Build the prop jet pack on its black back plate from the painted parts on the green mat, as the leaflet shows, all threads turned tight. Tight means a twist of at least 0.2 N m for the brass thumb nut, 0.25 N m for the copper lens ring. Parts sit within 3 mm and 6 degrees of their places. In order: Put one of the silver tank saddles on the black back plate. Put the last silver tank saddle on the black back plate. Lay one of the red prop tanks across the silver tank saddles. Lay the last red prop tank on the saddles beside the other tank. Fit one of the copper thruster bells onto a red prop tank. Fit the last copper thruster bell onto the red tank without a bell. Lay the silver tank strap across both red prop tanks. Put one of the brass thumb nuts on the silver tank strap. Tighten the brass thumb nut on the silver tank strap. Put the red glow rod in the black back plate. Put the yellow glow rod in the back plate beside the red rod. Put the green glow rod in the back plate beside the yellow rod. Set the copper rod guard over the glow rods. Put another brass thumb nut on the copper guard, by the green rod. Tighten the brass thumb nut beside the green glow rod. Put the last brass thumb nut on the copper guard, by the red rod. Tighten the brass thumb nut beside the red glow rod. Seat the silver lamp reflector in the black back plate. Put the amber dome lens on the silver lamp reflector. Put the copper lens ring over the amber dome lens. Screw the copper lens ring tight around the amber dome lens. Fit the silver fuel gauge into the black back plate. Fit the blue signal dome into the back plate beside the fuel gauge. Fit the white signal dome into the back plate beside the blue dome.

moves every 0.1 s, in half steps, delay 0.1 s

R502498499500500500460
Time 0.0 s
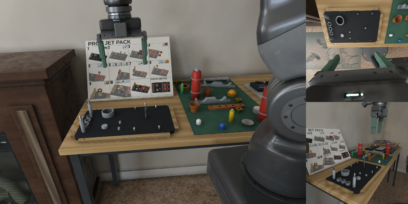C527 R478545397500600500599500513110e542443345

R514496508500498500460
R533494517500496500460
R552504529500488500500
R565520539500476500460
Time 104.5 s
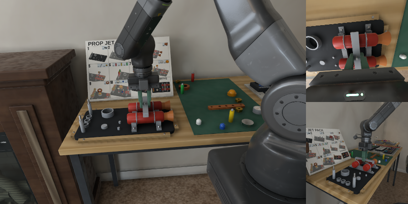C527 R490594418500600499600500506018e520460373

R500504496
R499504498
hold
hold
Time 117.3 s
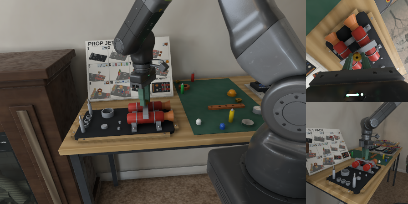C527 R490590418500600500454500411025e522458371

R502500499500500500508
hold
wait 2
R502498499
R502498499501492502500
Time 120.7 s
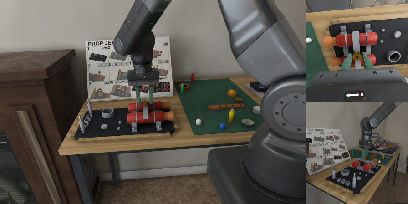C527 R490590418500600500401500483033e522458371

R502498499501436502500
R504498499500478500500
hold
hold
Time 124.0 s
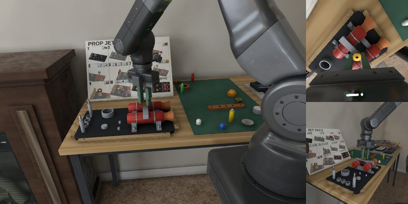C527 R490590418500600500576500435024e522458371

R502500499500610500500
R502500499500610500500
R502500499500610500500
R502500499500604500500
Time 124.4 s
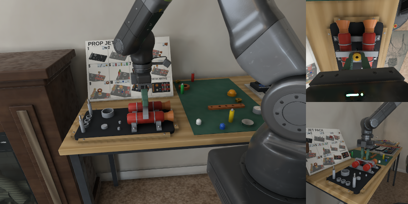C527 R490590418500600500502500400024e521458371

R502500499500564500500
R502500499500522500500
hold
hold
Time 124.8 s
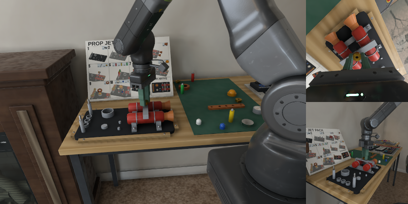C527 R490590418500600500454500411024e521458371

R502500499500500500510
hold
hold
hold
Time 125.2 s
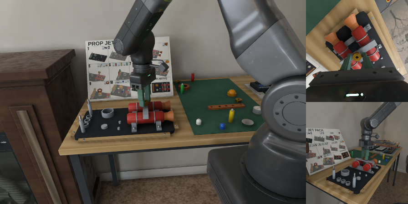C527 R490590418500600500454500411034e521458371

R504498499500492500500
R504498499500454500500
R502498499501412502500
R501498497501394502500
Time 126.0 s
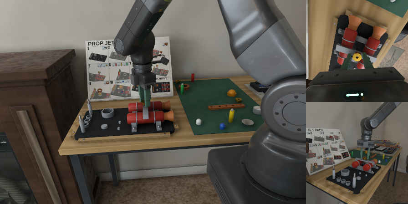C527 R490590418500600500547500412034e522458371

R502498499500390500500
R504500499500390500500
R503498497500390500500
R501498497500390500500
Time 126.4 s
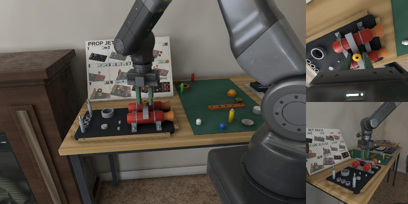C527 R490590418500600500599500487034e521458371

R502498499500390500500
R502500499500390500500
R502498499500390500500
R502498499500390500500
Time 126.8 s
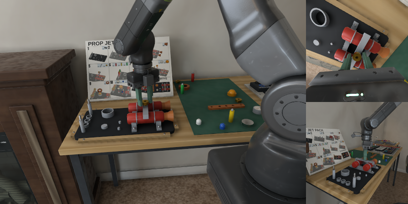C527 R490590418500600500576500565034e521458371

R502498499500390500500
R502500499500390500500
R502498499500390500500
R504498499500390500500
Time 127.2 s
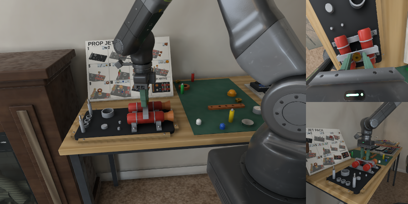C527 R490590418500600500513500599034e521458371

R504498499500390500500
R502498499501390502500
R502498499501390502500
R501498497500390500500
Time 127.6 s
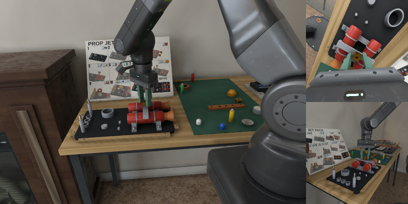C527 R490590418500600500428500569034e522458371

R501498497500390500500
R502500499500392500500
R502500499500392500500
R502498499500390500500
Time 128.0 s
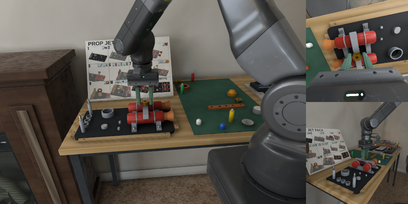C527 R490590418500600500400500504034e521458371

R504498499500396500500
R504498499501436502500
R502498499501478502500
hold
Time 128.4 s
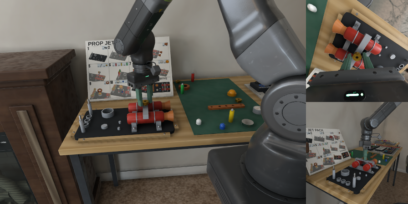C527 R490590418500600500422500438034e522458371

hold
R502498499500502500466
hold
R501500497500500500500
hold
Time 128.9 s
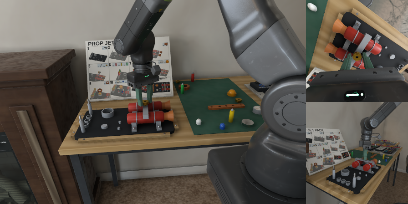C527 R490590418500600500421500438034e522458371

hold
hold
R504498499500508500500
R504498499500546500500
R504498499500588500500
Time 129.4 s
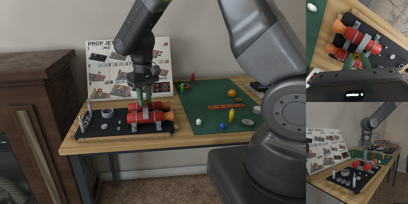C527 R490590418500600500420500440025e521458371

R502498499500606500500
R501498497500610500500
R501498497500610500500
R501500497500610500500
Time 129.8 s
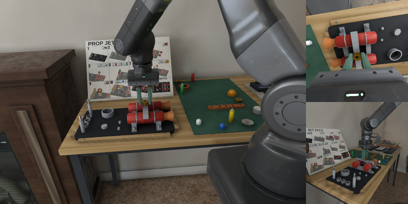C527 R490590418500600500400500509025e521458371

R502500499500610500500
R502500499500610500500
R502500499500610500500
R502500499500610500500
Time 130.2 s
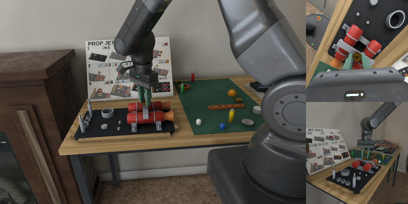C527 R490590418500600500440500580025e521458371

R500498500500610500500
R500498500500610500500
R500498500500610500500
R502498499500610500500
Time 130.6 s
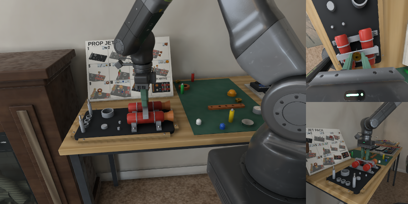C527 R490590418500600500519500598025e521458371

R502498499500610500500
R502498499500610500500
R502498499500610500500
R502500499500610500500
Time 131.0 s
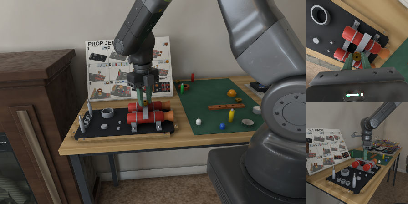C527 R490590418500600500586500551025e521458371

R502500499500610500500
R503500501500610500500
R503500501500610500500
R503500501500610500500
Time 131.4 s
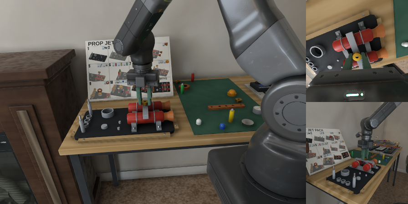C527 R490590418500600500598500481025e521458371

R502500499500610500500
R504500499500610500500
R504500499500610500500
R504500499500610500500
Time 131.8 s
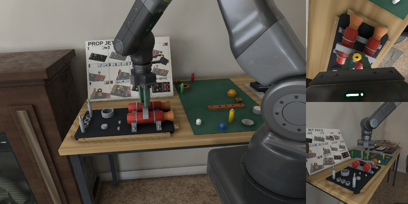C527 R490590418500600500542500409025e521458371

R504500499500610500500
R504500499500602500500
R504500499500564500500
hold
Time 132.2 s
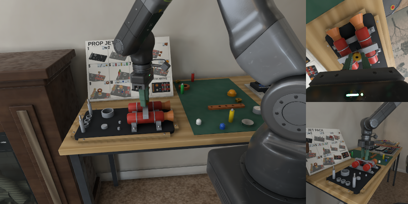C527 R490590418500600500472500404025e521458371

R504498499500504500500
hold
hold
R504498499500498500510
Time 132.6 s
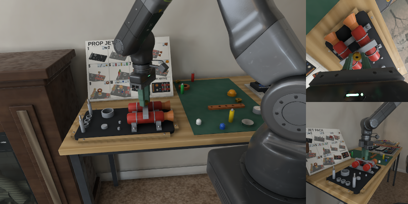C527 R490590418500600500454500411025e521458371

R503498497500498500508
hold
hold
R502500499500492500500
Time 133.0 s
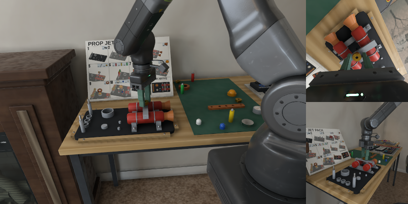C527 R490590418500600500454500411033e521458371

R502500499500454500500
R502498499500412500500
R502498499500394500500
R502498499500390500500
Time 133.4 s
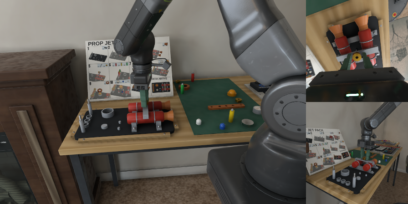C527 R490590418500600500497500400033e521458371

R502498499500390500500
R502498499500390500500
R504500499500390500500
R504500499500390500500
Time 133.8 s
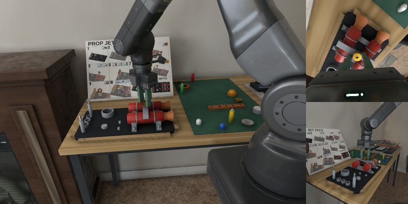C527 R490590418500600500572500431033e521458371

R502498499500390500500
R501498497500390500500
R501498497500390500500
R502498499500390500500
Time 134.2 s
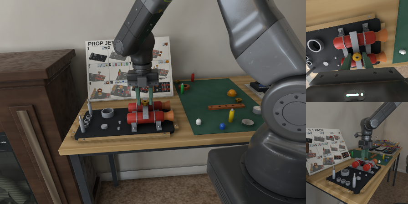C527 R490591418500600500600500507033e521458371

R502498499500390500500
R504498499500390500500
R504498499500390500500
R502498499500390500500
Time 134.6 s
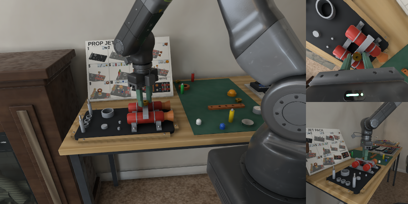C527 R490590418500600500561500579033e521458371

R502500499500390500500
R502500499500390500500
R502498499500390500500
R501498497500390500500
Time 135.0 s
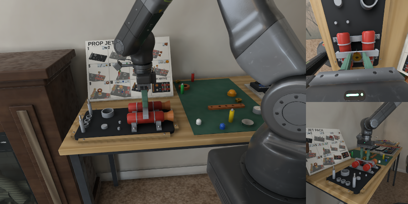C527 R490591418500600500482500598033e521458371

R501498497500390500500
R502498499500390500500
R502498499500390500500
R504498499500390500500
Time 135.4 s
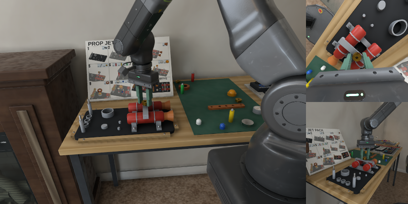C527 R490590418500600500421500561033e521458371

R504498499500390500500
R502498499501392502500
R502500499501392502500
R502500499500398500500
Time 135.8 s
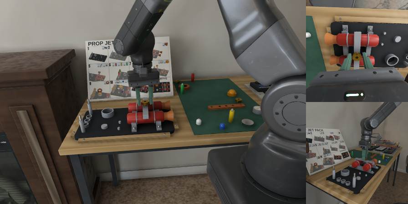C527 R490590418500600500404500473033e521458371

R502498499500436500500
R502498499500478500500
hold
hold
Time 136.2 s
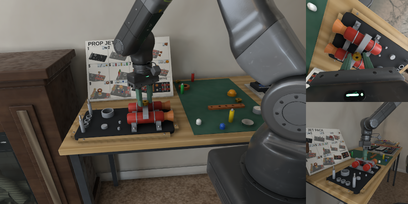C527 R490591418500600500421500438033e521458371

R501498497500500500466
hold
hold
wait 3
R502498499501508502500
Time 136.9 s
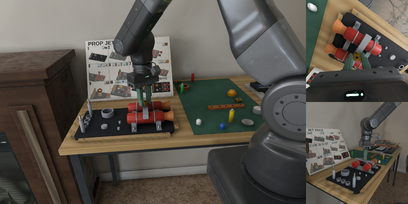C527 R490590418500600500422500438024e521458371

R502498499501546502500
R502498499501588502500
R502498499500606500500
R502498499500610500500
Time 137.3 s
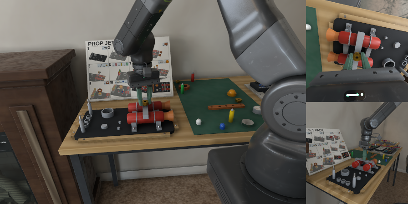C527 R490591418500600500402500478024e521458371

R502498499500610500500
R502498499500610500500
R502498499500610500500
R502498499500610500500
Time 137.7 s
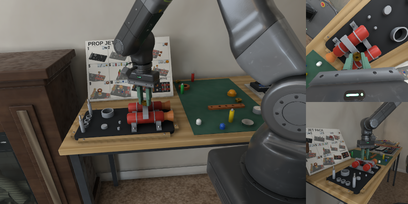C527 R490591418500600500418500558024e521458371

R502498499500610500500
R502498499500610500500
R502498499500610500500
R502498499500610500500
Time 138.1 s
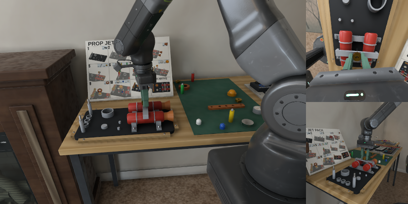C527 R490591418500600500478500598024e521458371

R502498499500610500500
R502498499500610500500
R502498499500610500500
R502498499500610500500
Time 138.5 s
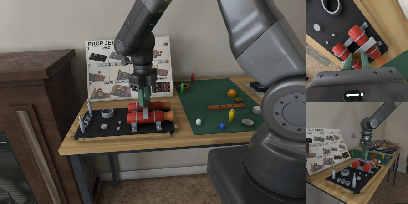C527 R490591418500600500566500575024e521458371

R502498499500610500500
R502498499500610500500
R502498499500610500500
R502498499500610500500
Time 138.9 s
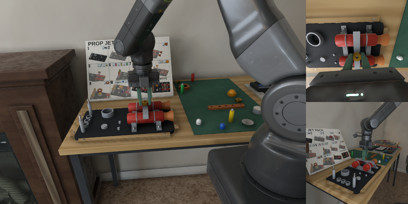C527 R490591418500600500600500502024e521458371

R502498499500610500500
R502498499500610500500
R502498499500610500500
R502498499500610500500
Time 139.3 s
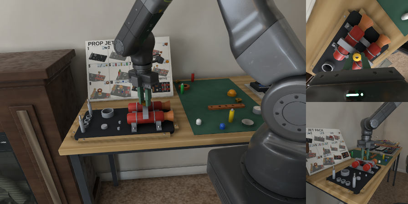C527 R490591418500600500568500427024e521458371

R502498499500610500500
R502498499500610500500
R502498499500610500500
R502498499500602500500
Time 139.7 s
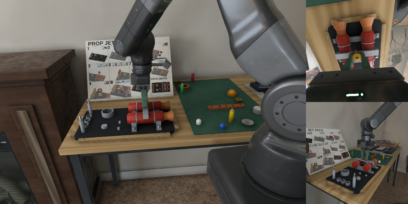C527 R490591418500600500492500400024e521458371

R502498499500564500500
hold
R502498499500504500500
hold
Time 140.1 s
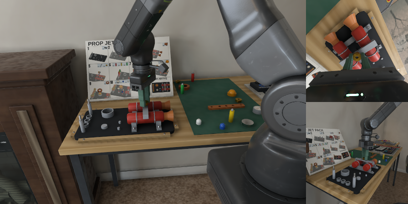C527 R490591418500600500454500411024e521459371

hold
R502498499500500500510
hold
hold
hold
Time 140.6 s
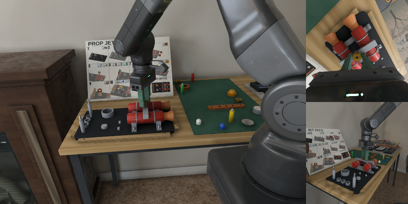C527 R490591418500600500454500411034e521459371

R504498499500492500500
R504498499500456500500
R502500499500418500500
R501500497500400500500
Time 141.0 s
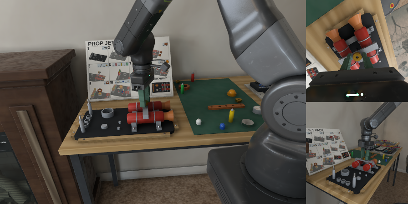C527 R490591418500600500476500403034e521458371

R501498497500398500500
R504498499501398502500
R504498499500396500500
R502498499500396500500
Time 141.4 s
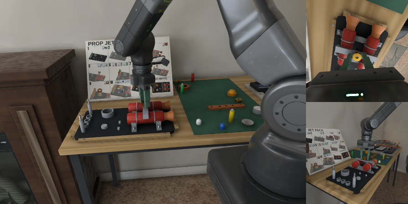C527 R490591418500600500551500414034e521458371

R500498500500396500500
R502498499500398500500
R504498499500398500500
R504498499500396500500
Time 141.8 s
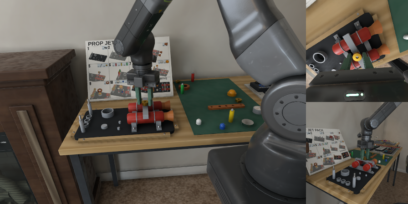C527 R490591418500600500597500475034e521458371

R502500499500396500500
R501500497500398500500
R501498497500398500500
R502498499500396500500
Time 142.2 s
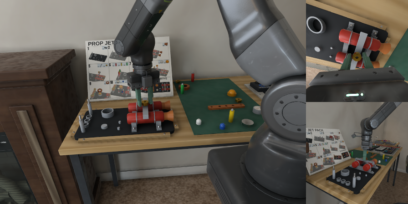C527 R490591418500600500586500551034e521458371

R502498499500396500500
R502498499500398500500
R502498499500398500500
R504498499500396500500
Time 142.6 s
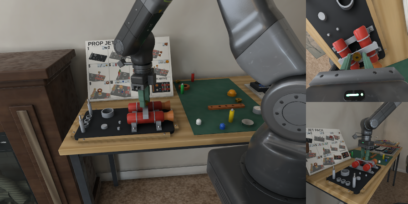C527 R490591418500600500525500597034e521458371

R504498499500396500500
R502498499500398500500
R502500499500398500500
R501500497500396500500
